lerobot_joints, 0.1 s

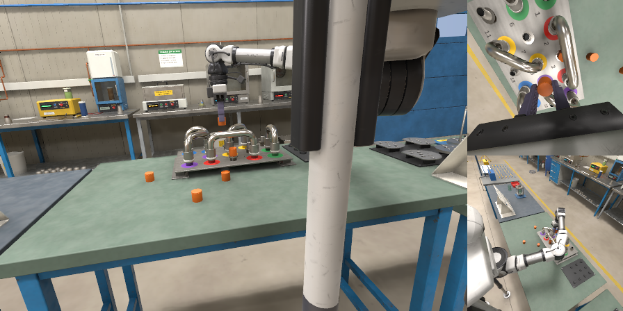R joints 20 99 -84 79 -81 98 -25, 792 200 180, -1 0 -100, -100 9 1, 28. Torso joints 672. Base. Camera -150 311 313, 95 -15 -29, -17 -98 -6
{"j1.pos": 20.3, "j2.pos": 99.1, "j3.pos": -84.3, "j4.pos": 79.0, "j5.pos": -81.4, "j6.pos": 97.6, "j7.pos": -25.0, "grip.pos": 25, "t1.pos": 672.3, "forward.pos": 0.0, "left.pos": 0.0, "turn_left.pos": 0.0}

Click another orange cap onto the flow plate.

{"j1.pos": 16.1, "j2.pos": 98.8, "j3.pos": -85.9, "j4.pos": 65.3, "j5.pos": -83.4, "j6.pos": 97.3, "j7.pos": -34.2, "grip.pos": 15, "t1.pos": 672.3, "forward.pos": -0.1, "left.pos": 0.2, "turn_left.pos": 0.0}
